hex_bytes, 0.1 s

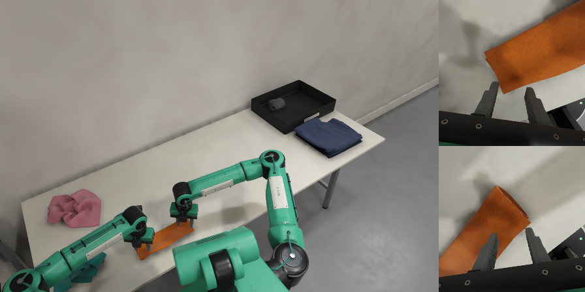R -183 1121 792, -5 100 3, 100 6 -8, 43. L -350 1122 682, -6 100 4, 100 6 -7, 42. Base. Camera 2039, -2 65 76, 100 3 0

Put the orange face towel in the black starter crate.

8187E57FF7ED7F171D9B58247F48037ED7D571B96A800800800
